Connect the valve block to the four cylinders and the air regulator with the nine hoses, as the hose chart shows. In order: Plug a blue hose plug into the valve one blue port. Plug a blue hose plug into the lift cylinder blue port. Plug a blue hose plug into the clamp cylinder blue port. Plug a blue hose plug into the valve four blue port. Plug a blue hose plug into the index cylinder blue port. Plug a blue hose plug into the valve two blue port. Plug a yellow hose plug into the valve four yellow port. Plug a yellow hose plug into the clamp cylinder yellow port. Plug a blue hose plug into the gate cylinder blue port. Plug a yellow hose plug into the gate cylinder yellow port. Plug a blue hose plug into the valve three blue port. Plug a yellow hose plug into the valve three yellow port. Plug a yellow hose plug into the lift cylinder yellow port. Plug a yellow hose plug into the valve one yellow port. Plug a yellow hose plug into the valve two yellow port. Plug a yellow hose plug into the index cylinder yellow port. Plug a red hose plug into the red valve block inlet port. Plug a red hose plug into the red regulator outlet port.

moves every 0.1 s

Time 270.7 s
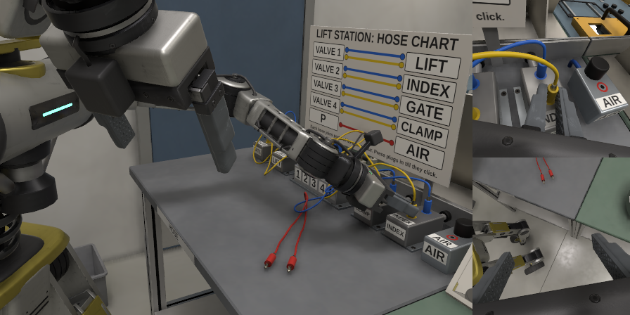C519 R488530339520585548589505454100e422513277 L588591432587549502502500400012e500547488

L497524500500501506500
L502502500500500500500
hold
hold
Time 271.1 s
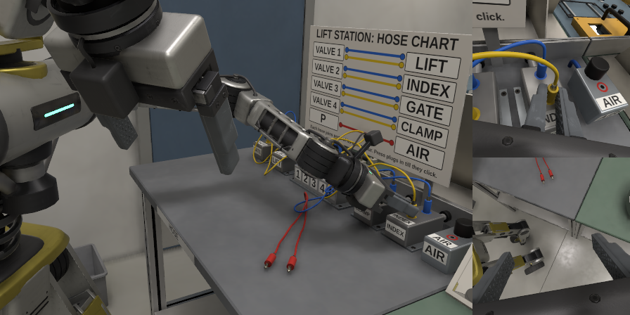C519 R488531339520585548589505454100e422513277 L588591432587549502502500400012e499547488

hold
hold
hold
L501501500
hold
hold
hold
L500500500
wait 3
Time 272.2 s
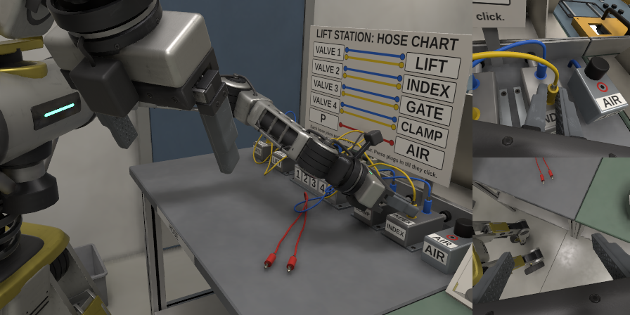C519 R488530339520585548589505454100e422513277 L588591432587549502502500400012e499547488

L500500500500500500510
L500500500500500500509
hold
L497499500
